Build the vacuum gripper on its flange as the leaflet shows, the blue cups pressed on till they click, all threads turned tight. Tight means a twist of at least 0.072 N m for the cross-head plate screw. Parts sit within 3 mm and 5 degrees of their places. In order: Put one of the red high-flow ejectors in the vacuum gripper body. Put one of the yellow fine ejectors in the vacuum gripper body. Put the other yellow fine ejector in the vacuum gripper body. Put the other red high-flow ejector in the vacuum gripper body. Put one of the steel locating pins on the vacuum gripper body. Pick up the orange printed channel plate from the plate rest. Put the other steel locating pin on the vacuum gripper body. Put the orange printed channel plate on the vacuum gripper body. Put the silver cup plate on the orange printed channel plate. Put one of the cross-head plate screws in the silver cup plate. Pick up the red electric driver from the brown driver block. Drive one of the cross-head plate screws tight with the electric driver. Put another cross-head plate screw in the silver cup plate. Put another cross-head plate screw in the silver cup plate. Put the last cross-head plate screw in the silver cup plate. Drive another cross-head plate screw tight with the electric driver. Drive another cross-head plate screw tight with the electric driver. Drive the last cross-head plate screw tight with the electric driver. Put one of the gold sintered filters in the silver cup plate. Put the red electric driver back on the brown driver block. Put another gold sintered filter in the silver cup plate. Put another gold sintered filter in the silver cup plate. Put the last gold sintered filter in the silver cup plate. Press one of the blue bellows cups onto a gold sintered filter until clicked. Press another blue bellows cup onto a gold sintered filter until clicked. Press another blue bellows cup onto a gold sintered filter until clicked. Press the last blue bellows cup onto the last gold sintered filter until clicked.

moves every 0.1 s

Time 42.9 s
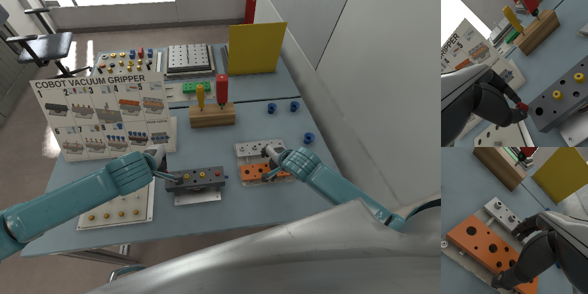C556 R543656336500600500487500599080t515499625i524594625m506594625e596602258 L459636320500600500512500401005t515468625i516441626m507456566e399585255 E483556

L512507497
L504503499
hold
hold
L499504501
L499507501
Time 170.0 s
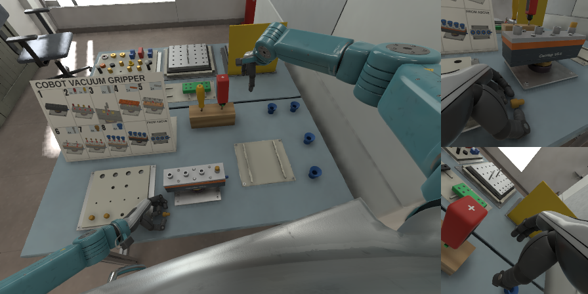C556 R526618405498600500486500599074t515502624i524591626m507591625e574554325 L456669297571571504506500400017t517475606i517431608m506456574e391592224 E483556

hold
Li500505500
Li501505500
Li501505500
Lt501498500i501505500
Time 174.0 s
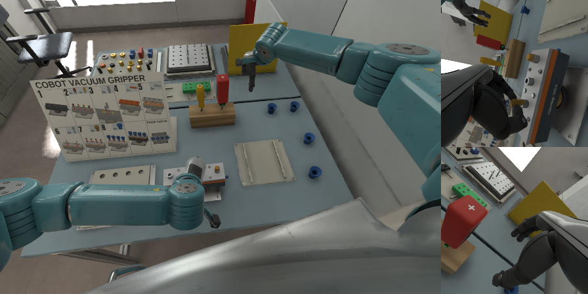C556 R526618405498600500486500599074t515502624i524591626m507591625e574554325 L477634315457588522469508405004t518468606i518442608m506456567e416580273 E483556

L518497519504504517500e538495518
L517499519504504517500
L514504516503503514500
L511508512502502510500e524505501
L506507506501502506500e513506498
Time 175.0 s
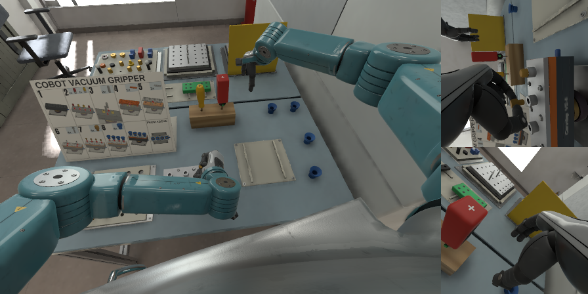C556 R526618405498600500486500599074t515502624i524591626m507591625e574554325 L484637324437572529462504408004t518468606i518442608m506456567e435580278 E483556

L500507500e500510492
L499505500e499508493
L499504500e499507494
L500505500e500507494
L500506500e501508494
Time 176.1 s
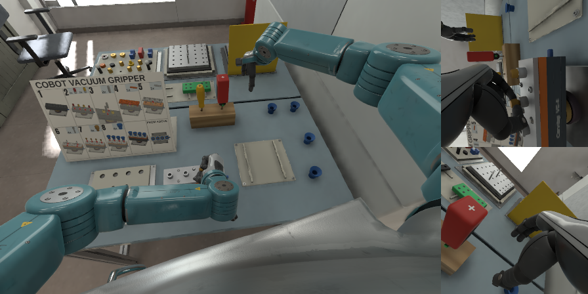C556 R526618405498600500486500599074t515502624i524591626m507591625e575554325 L484640325437572529462504408004t518468606i518442608m506456567e435587273 E483556

Lt500501500i500499500m500500499
Lt500502500m500500499
Lt500503500i500498500
Lt500503500i500497500e500504496
L501497499t499503500i499496500
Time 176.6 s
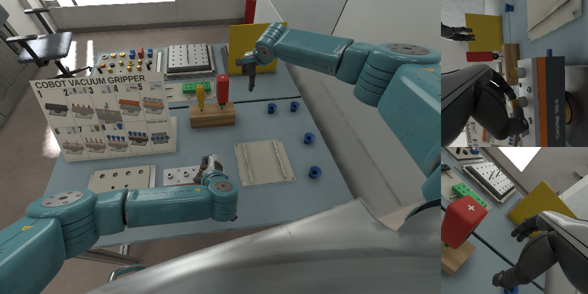C556 R526618405498600500486500599074t515502624i524591626m507591625e574554325 L483641324437572529462504408009t518471606i518440607m506456567e435589271 E483556

L499493499500499499500t500501500i499495500m500500504
L494484499500498497500m500501505
L488477497499496494500m500500505
L480481494498493489500m500500504
L474490491497491486500
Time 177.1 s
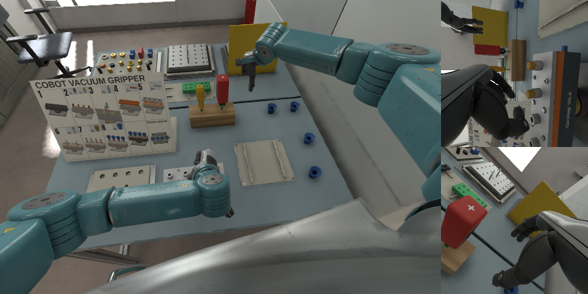C556 R526618405498600500486500599074t515502624i524591626m507591625e574554325 L479633323443578524468506406012t518472606i517435608m506456572e428588270 E483556

L471497490497489484500
L471499491497489484500e466501483
L471499491497489484500e466500482
L471499490497490484500e467500479
L471500490497490484500e467499475
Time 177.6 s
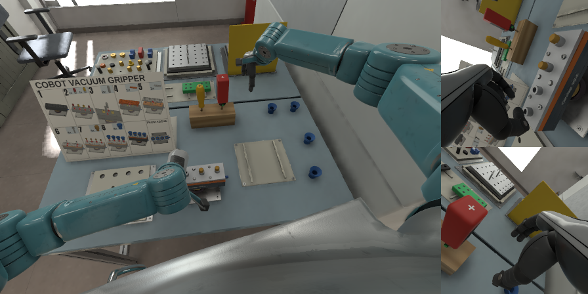C556 R526618405498600500486500599074t515502624i524591626m507591625e575554325 L464633317466593511488507401012t518472606i517434608m506456574e409589261 E483556

L470500490497489484500e468497473
L468501489497489484500e467495470
L465504487497490484500e465492466
L458509485497491485500
L453515483498492488500
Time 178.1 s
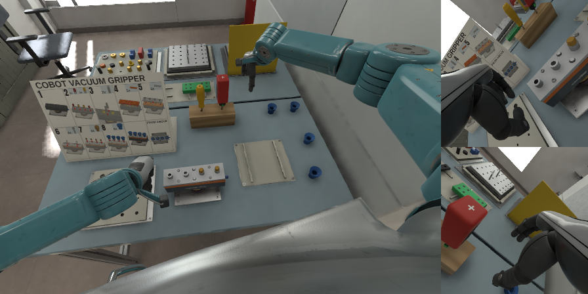C556 R526618405498600500486500599074t515502624i524591626m507591625e574554325 L447635310494600501509502400012t518472606i517434608m506456574e391585243 E483556

L452521482499495493500
L454524482
L455526482500500499500
L455528482e483481472
L455529482
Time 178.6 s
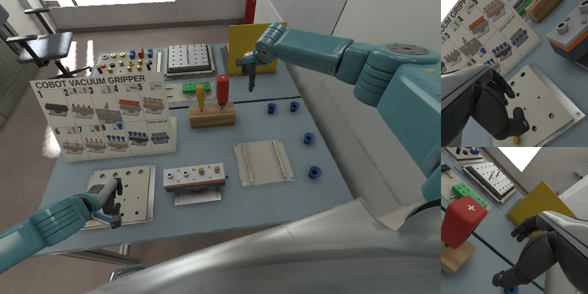C556 R526618405498600500486500599074t515502624i524591626m507591625e574554325 L422648300501600500513500401012t518472606i517434608m506456574e378576224 E483556

L458530483
L470532487
L482532493
L493525497
L498516499
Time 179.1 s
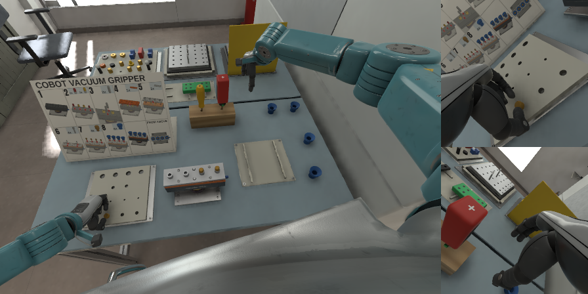C556 R526618405498600500486500599074t515502624i524591626m507591625e575554325 L409663294501600500513500401012t518472606i517434608m506456574e378576218 E483556

L500508500
hold
hold
hold
L500500501t500495500i501505500
L500500501499500501500
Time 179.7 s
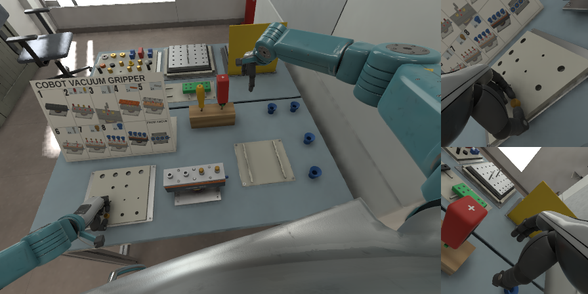C556 R526618405498600500486500599074t515502624i524591626m507591625e574554325 L408666294500600500513500401008t518470606i518437608m506456574e379577218 E483556

Li500505500
Lt500498500i500505500
Li500505500
Lt500502499i500501499
Lt500500498i500501498m500500497
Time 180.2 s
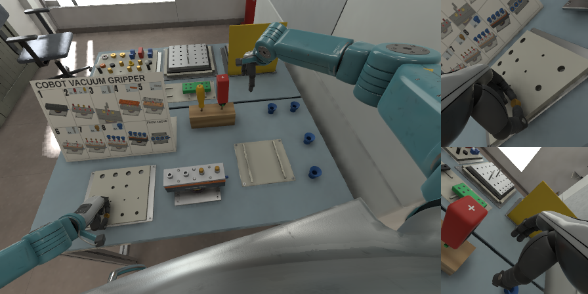C556 R526618405498600500486500599074t515502624i524591626m507591625e574554325 L409665295500600499513500401005t517469606i518441608m506456574e379577219 E483556

L500498500t500499499
L501485500t500496499i500503499m500500497
L503470502m500500497
L514462507m500500497
L527463512m500500497e498496512
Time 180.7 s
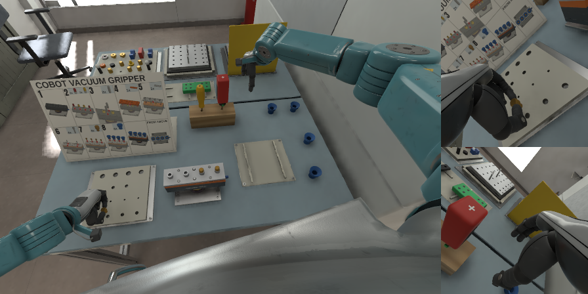C556 R526618405498600500486500599074t515502624i524591626m507591625e575554325 L413653297500600500513500401003t517467606i518441608m506456568e377573218 E483556

L539470516t501499500e505507521
L545476519e512516527
L547479520e517520531
L546480520e521520533
L547481520e525519535
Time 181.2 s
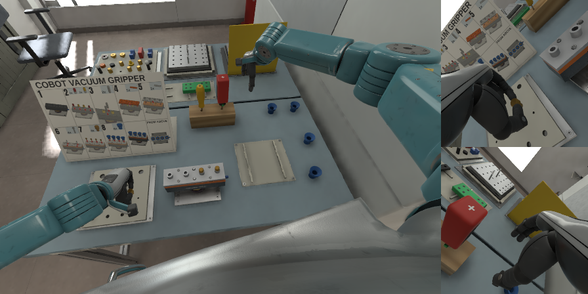C556 R526618405498600500486500599074t515502624i524591626m507591625e575554325 L436640307500600499513499401004t518467606i518441608m506456567e383581233 E483556

L548483520e529518537
L549488521e533518538
L549492521e537517537
L549496521e540514534
L547499520e541510530
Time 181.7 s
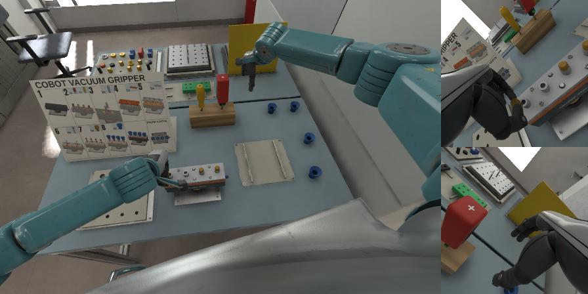C556 R526618405498600500486500599074t515502624i524591626m507591625e575554325 L462635318500600499513499401004t518467606i518441608m506456567e401590252 E483556

L539502516e535507523
L528504512e526505515
L515503506e514503507
hold
L500500500
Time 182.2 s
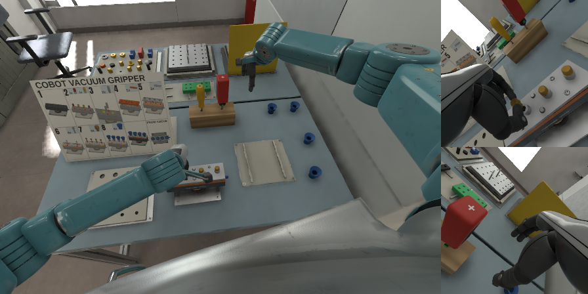C556 R526618405498600500486500599074t515502624i524591626m507591625e575554325 L473637322499600499513499401004t518467606i518441608m506456567e413592259 E483556

hold
hold
L499503500
L498506499
L499506499
L499504500
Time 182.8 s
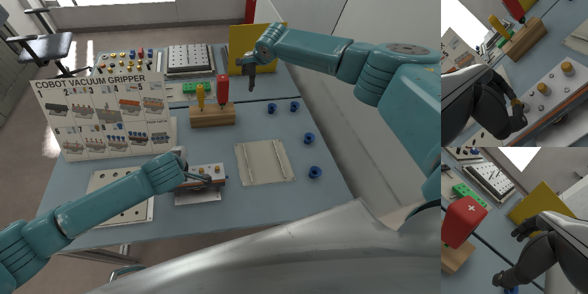C556 R526618405498600500486500599074t515502624i524591626m507591625e575554325 L472639322500600499513499401004t518467606i518441608m506456567e413593259 E483556

L500503500t499499499m500500499
L500504500
L500506500
L500507499
L500505499
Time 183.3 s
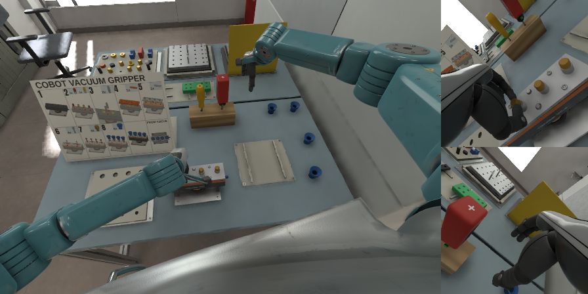C556 R526618405498600500486500599074t515502624i524591626m507591625e575554325 L472641322500600499513500401003t518467606i518441608m506456566e413593258 E483556

hold
hold
hold
L500501500i501502500
Lt501500500i500501500
L500501500t500501500i500499500
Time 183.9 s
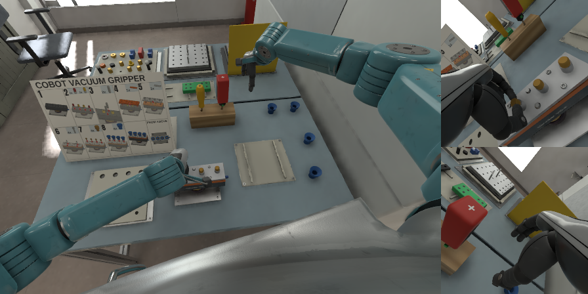C556 R526618405498600500486500599074t515502624i524591626m507591625e574554325 L472642322500600499513500401004t518467606i518441608m506456566e413593258 E483556

Lt500502500i500498499
Lt500503501i500497500
Lt500504501
L500497500t499503500i499496500
L499493500m500500504
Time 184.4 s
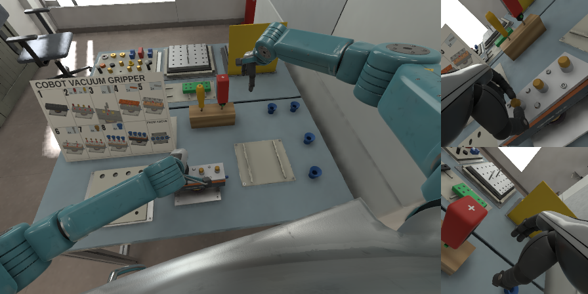C556 R526618405498600500486500599074t515502624i524591626m507591625e575554325 L472642322500600499513499401010t518471607i518437608m506456566e413593258 E483556

L495482499m500500506
L489475496m500500506
L473480490m500500504e473490491
L458491484e461488479
L451498481e458487470
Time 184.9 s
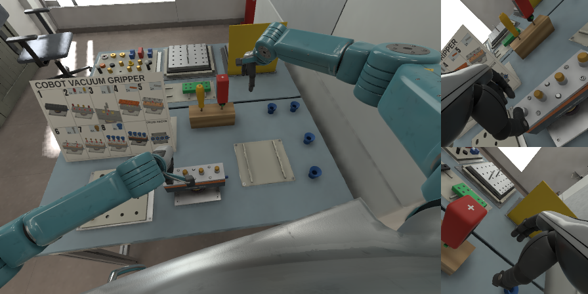C556 R526618405498600500486500599074t515502624i524591626m507591625e574554325 L461633318500600500513500401012t517472606i517435608m506457573e402589253 E483556

L450503481m500500501e460486466
L451509482500500500500e463484464
L452513482e467483463
L453517482e472482464
L454520482e476482466
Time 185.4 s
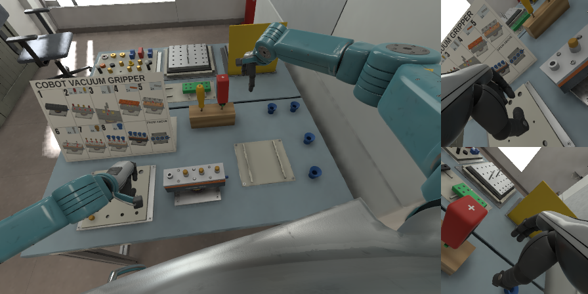C556 R526618405498600500486500599074t515502624i524591626m507591625e574554325 L435638308500600500513500401012t517472606i517434608m506457574e384581234 E483556

L454521482e480481468
L454521483e483481470
L454521483e487482473
L454522483e489483476
L455523483e492485480
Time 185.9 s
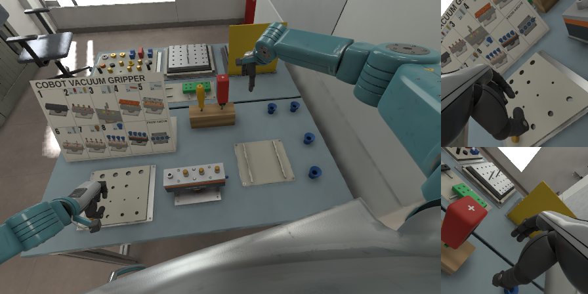C556 R526618405498600500486500599074t515502624i524591626m507591625e575554325 L411649298500600500513500401012t517472606i517434608m506457574e375571219 E483556

L459525484e495490485
L471528488e500500492
L484529493
L493523498
L498515500
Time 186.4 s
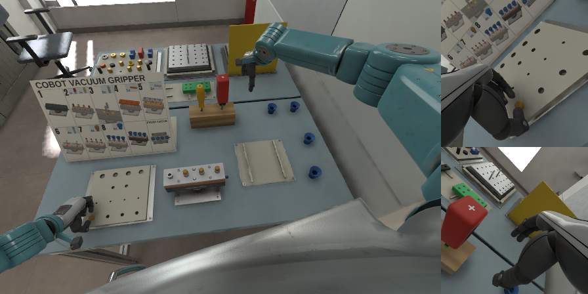C556 R526618405498600500486500599074t515502624i524591626m507591625e575554325 L397663293500600500513500401012t517472606i517434608m506457574e376572216 E483556

L500508500
hold
hold
hold
L500500500t500495500i500505500
L500501500
